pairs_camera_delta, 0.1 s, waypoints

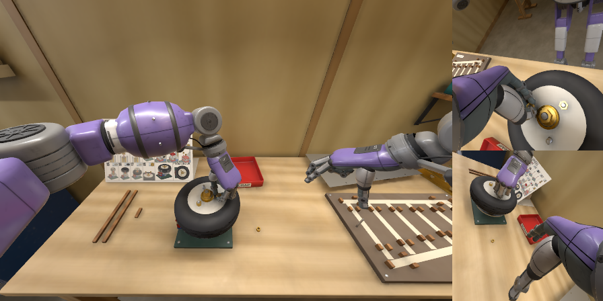R 266 96 371, 0 82 57, -71 -40 58, 96, tips 15 -12 123, 23 106 124, 6 106 125, -10 40 66. L -21 130 454, -19 70 69, -74 -56 37, 4, tips 19 -37 123, 24 -57 126, 6 -55 125, -10 -42 57. Base. Head 0 34. Camera 1359, 0 -83 -56

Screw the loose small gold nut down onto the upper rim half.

R: position x=+0 y=+0 z=+0 rotation rx=-0.2 ry=-0.7 rz=-0.2 thumb thumb_x=+0 thumb_y=+0 thumb_z=+0 index index_x=+0 index_y=+0 index_z=+0 middle middle_x=+1 middle_y=+0 middle_z=+0 ring ring_x=+0 ring_y=+0 ring_z=+0 | L: position x=+0 y=+0 z=+1 rotation rx=+0.0 ry=+13.3 rz=+9.8 grip=-4 thumb thumb_x=-3 thumb_y=-11 thumb_z=-4 index index_x=-2 index_y=+8 index_z=-3 middle middle_x=+0 middle_y=+5 middle_z=-3 ring ring_x=+0 ring_y=+0 ring_z=-1 | base forward=+0 left=+0 turn_left=+0.0 | head pan=-0.4 tilt=-0.1
